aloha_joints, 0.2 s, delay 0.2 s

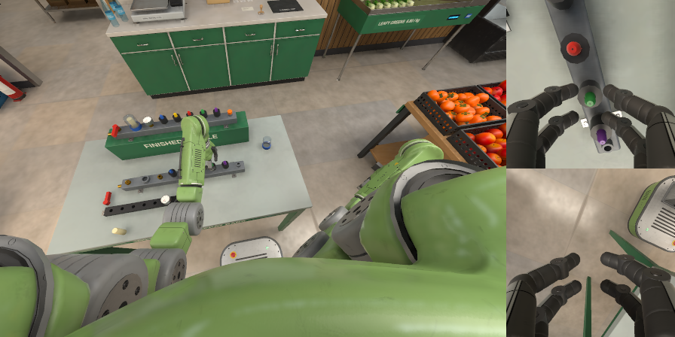R joints 61 -18 60 72 116 152 -59, 269 -531 970, -1 0 -100, -42 91 0, 22, tips 18 -19 146, 18 19 147, -18 19 146, -18 -19 146. L joints -10 7 33 68 128 137 -59, 534 115 925, 0 0 -100, 96 -29 0, 27, tips 18 21 147, 18 -22 147, -18 -22 147, -18 22 147. Torso joints 804. Base. Head -10 62. Camera 97 -13 1632, 46 -8 -88, -18 -98 0
[-0.179, 0.121, 0.578, 1.186, 2.230, 2.399, -1.024, 0.22, 0.018, 0.021, 0.147, 0.018, -0.022, 0.147, -0.018, -0.022, 0.147, -0.018, 0.022, 0.147, 1.056, -0.307, 1.039, 1.265, 2.026, 2.655, -1.037, 0.18, 0.018, -0.019, 0.146, 0.018, 0.019, 0.147, -0.018, 0.019, 0.146, -0.018, -0.019, 0.146, 0.804, 0.000, 0.000, 0.000, -0.179, 1.079]

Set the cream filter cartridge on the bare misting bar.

[-0.033, 0.047, 0.736, 1.167, 2.125, 2.540, -1.276, 0.29, 0.018, 0.026, 0.147, 0.018, -0.026, 0.147, -0.018, -0.026, 0.147, -0.018, 0.026, 0.147, 1.055, -0.308, 1.040, 1.266, 2.025, 2.656, -1.037, 0.18, 0.018, -0.019, 0.146, 0.018, 0.019, 0.147, -0.018, 0.020, 0.147, -0.018, -0.019, 0.147, 0.804, 0.000, 0.000, 0.001, -0.181, 1.078]
